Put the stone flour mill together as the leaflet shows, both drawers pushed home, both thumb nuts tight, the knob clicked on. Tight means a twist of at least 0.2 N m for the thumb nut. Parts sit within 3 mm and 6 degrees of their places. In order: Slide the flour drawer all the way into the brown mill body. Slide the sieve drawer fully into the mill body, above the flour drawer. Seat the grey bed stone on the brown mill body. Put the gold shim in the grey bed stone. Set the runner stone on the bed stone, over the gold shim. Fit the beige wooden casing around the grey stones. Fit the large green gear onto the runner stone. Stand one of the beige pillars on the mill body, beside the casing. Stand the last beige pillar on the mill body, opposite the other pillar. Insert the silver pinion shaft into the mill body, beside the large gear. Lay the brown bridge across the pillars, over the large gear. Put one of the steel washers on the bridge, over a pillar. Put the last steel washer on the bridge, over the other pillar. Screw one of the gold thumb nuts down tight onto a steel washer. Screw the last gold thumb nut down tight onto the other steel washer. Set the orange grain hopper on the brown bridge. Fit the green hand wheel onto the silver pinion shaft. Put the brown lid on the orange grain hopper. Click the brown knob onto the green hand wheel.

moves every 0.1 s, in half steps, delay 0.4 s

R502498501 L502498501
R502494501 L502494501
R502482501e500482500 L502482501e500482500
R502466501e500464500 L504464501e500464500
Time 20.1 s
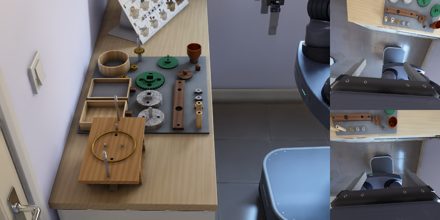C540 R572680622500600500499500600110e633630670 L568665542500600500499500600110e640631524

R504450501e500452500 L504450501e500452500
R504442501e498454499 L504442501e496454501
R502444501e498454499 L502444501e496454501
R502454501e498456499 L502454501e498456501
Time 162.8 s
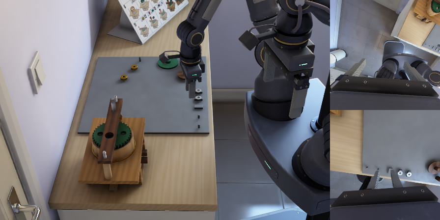C540 R513740558500600500480500598032e552616579 L553643431500600500475500597110e625614419

R513518520
hold
R502498501
hold
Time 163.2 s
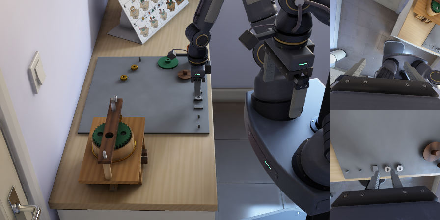C540 R521752575500600500504500600032e549620585 L553643432500600500475500597110e625614419

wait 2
R501500498
hold
R500500500
R500500500
hold
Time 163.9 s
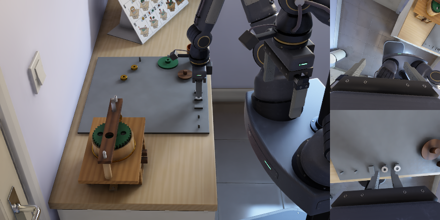C540 R521753577500600500505500600032e547621586 L553643432500600500475500597110e625614419

hold
R502514501
R502528501
R501532498
R501524498
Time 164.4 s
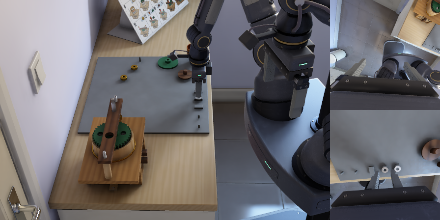C540 R521754577500600500505500600032e547622586 L553643432500600500475500597110e625614419

R502514499
hold
hold
hold
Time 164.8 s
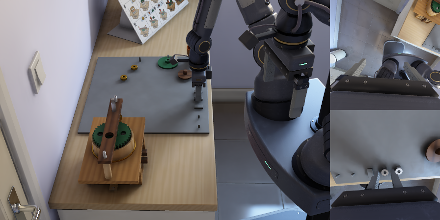C540 R521758577500600500505500600032e541625586 L553643432500600500475500597110e625614419

R500498500499500502468
hold
R502498501500500500500
hold
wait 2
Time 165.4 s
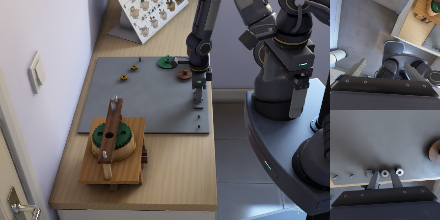C540 R521760576500600500505500600032e539626586 L553643432500600500475500597110e625614419

R502496501
R502488501
R495472490
R484456470
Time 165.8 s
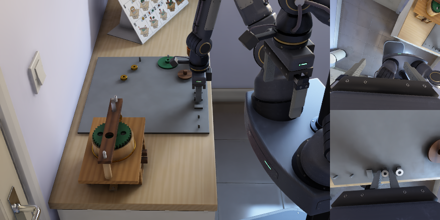C540 R521760577500600500505500600021e539626586 L553643432500600500475500597110e625614419

R469444449
R458438431
R449440420
R446446415
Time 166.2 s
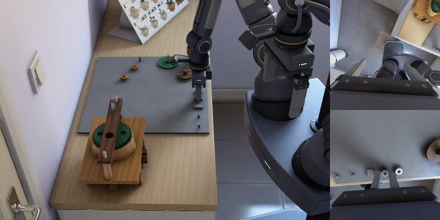C540 R521759577500600500505500600021e542624586 L553643432500600500475500597110e625614419

R444450414
R444450414
R446452415
R445454412e468508482
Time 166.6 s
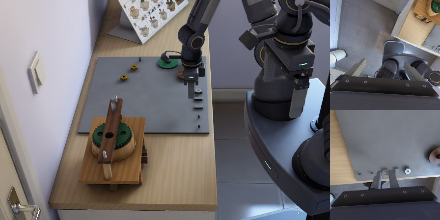C540 R513746563500600501505499600021e547619581 L553643431500600500475500597110e625614419

R445456412e460512480
R444456414e457514475
R443456412
R445458412
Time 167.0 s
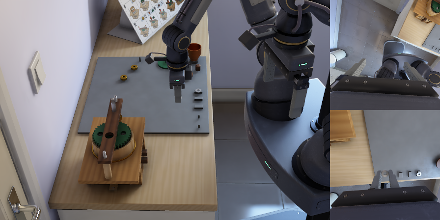C540 R501735546500600500505500600021e543618576 L553643431500600500475500597110e625614419

R445460412
R443460410
R443462410
R443462412
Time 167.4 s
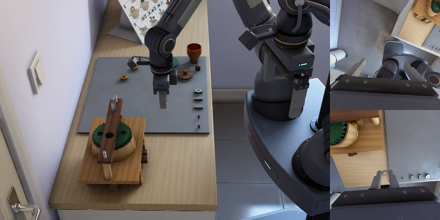C540 R489726528500600500505500600021e535621571 L553644431500600500475500597110e625614419

R443464410
R443466410
R443468410
R442468409
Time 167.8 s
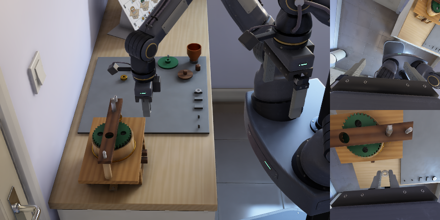C540 R477719509500600500505500600021e525625561 L553644431500600500475500597110e625614419

R441474411
R441480411
R451490425
R465504444
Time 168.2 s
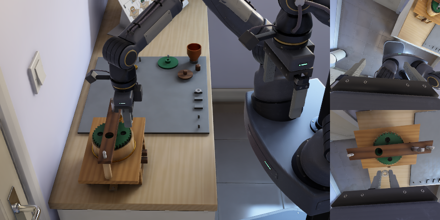C540 R465712490501600500505500600021e516632547 L553643431500600500475500597110e625614419

R478510468
R491506489
hold
hold
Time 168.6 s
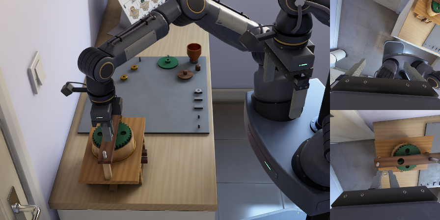C540 R454708473501600500505500600021e509644528 L553644431500600500475500597110e625614419

hold
hold
R501498502
hold
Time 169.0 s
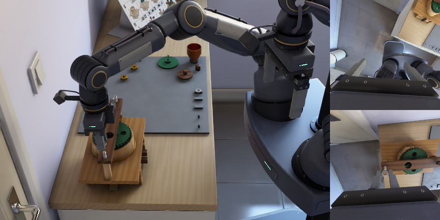C540 R451709468500600500505500600021e508648522 L553644431500600500475500597110e625614419

hold
R501500502
R503504503
R503510503
R501510502
R501510502
R501510502
R503510503
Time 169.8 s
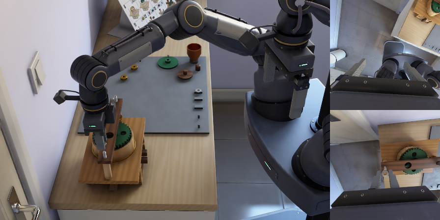C540 R451710468500600500505500600021e508648523 L553644431500600500475500597110e625614419

R503510503e494506507
R502510501
R502510501
R502510501
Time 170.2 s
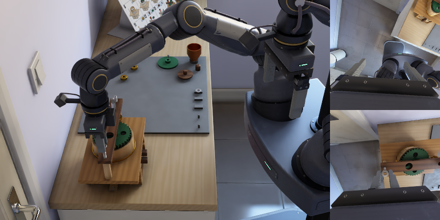C540 R451712469500600500505500600021e507649523 L553644431500600500475500597110e625614419

R501508502
R501508502
R501506502
R501508502
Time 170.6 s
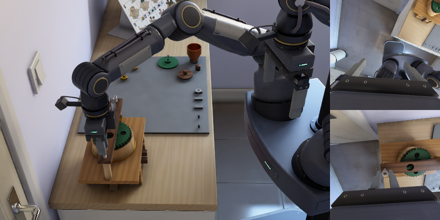C540 R451715468500600500505500600021e506650524 L553644431500600500475500597110e625614419

R501510502
R501510502
R501510502
R501510502
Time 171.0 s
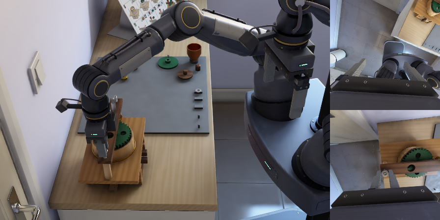C540 R451716468500600500505500600021e506650524 L553643431500600500475500597110e625614419

R501510502
R501510502
R501512502
R501508502
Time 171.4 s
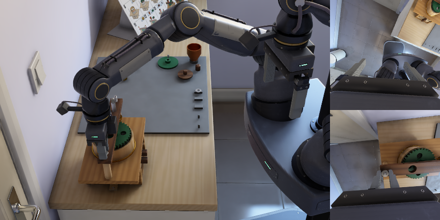C540 R451718468500600500505500600021e506651524 L553644431500600500475500597110e625614419

hold
R501502502
hold
hold
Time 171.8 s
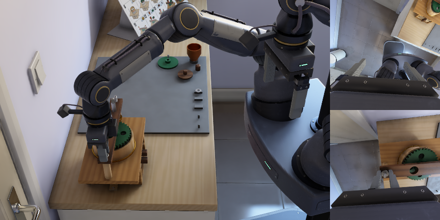C540 R451721469500600500505500600021e505651524 L553644431500600500475500597110e625614419

R501498502
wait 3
R501498502500500500510
R501498502500500500509
hold
hold
R502490501
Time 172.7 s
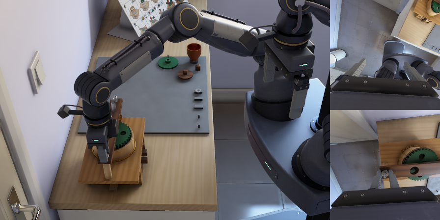C540 R451721469500600500505500600021e505651524 L553644431500600500475500597110e625614419

R502470501499500502500
R509452513
R527448543
R543460573
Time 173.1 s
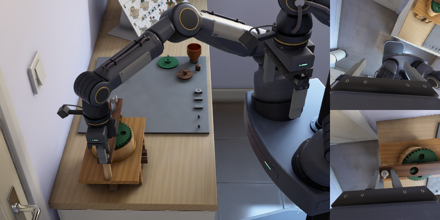C540 R451721469500600500505500600030e505652524 L553644431500600500475500597110e625614419

R554482591
R560504599500500500503
R561518602
R562522600501500498500
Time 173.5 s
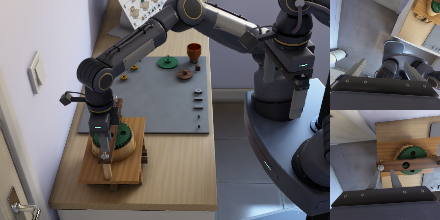C540 R454713474499600500505500600030e508646528 L553644431500600500475500597110e625614419

R560526599e541466579
R560528599
R560532599
R559532595
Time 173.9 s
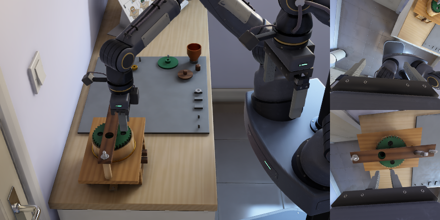C540 R464713491499600500505500600030e515632547 L553644431500600500475500597110e625614419

R559532595
R559534597
R559536597
R559538597
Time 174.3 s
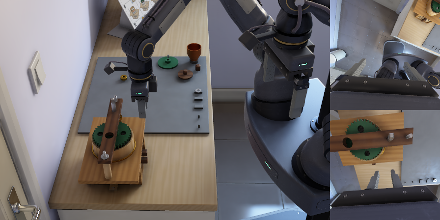C540 R477720513499600500505500600033e525625562 L553643431500600500475500597110e625614419

R559536595
R559538595
R557538594
R557540594
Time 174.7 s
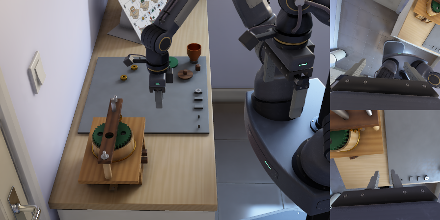C540 R489727533499600500505500600033e536621571 L553643431500600500475500597110e625614419

R556540592
R558544592
R557544594
R556544592
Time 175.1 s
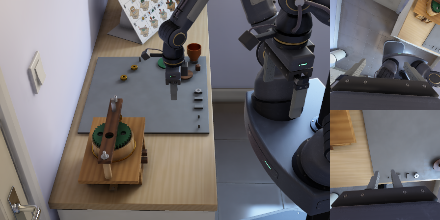C540 R501735552500600500505500600033e545618577 L553643431500600500475500597110e625614419

R553544587
R550540578
R539534564
R525522541
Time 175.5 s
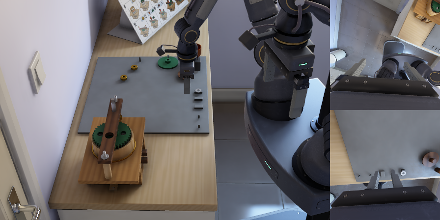C540 R511744569500600500505500600033e550618581 L553643431500600500475500597110e625614419

R513510520
R505502506
hold
hold
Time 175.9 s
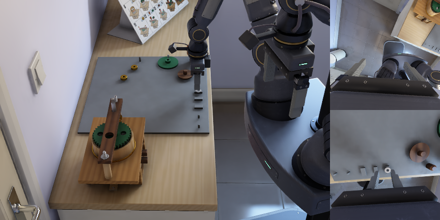C540 R521753586500600500505500600033e550621587 L553643432500600500475500597110e625614419

hold
hold
R501498498
hold
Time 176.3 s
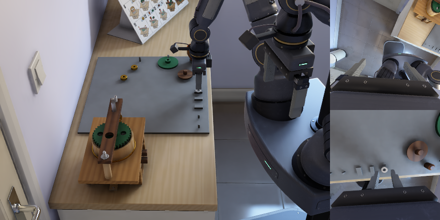C540 R522754587500600500505500600033e550622588 L553643432500600500475500597110e625614419

hold
R501500498
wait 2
R502512499e493510510
R502526499
R502532499
R500526500
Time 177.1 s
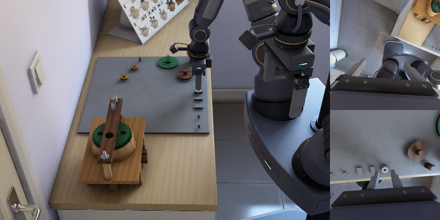C540 R522754587500600500505500600033e550622588 L553643432500600500475500597110e625614419

R502516501
hold
hold
hold
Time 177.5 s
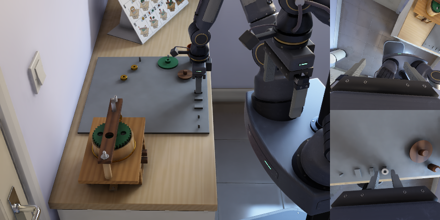C540 R522757587500600500505500600033e546625590 L553643432500600500475500597110e625614419

R501498498500500500467
hold
hold
R502500501
hold
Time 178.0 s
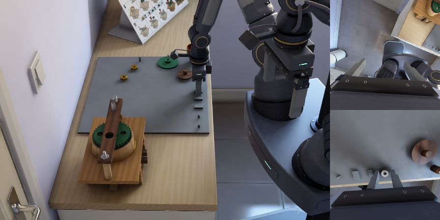C540 R522760587500600500505500600033e544626590 L553643432500600500475500597110e625614419

hold
hold
hold
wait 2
R502496499
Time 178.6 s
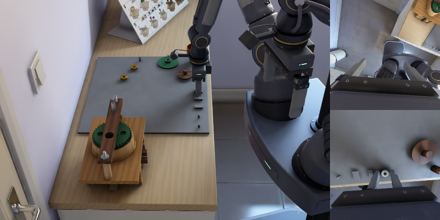C540 R522760587500600500505500600024e543626590 L553643432500600500475500597110e625614419

R502488501
R495474494
R482456484
R467440469
R449432453
R438432444
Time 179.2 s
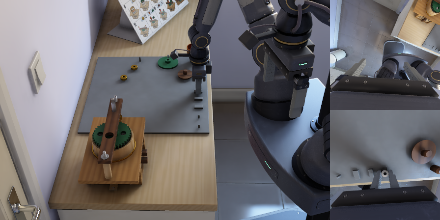C540 R522760587500600500505500600021e544626590 L553643432500600500475500597110e625614419

R430436440
R430440440
R427442436
R427444436
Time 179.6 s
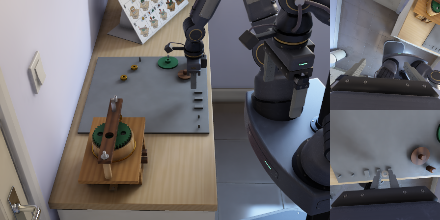C540 R516748582500600500505500600021e551620586 L553643432500600500475500597110e625614419

R428446435
R428448435
R426450434
R426450434
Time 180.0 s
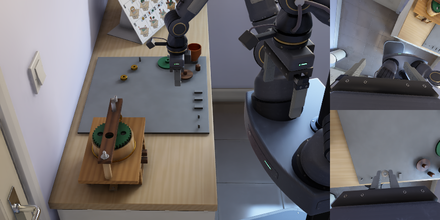C540 R501736569500600500505500600021e551618581 L553643432500600500475500597110e625614419

R425452436e452520488
R426452434
R424454433
R426456434
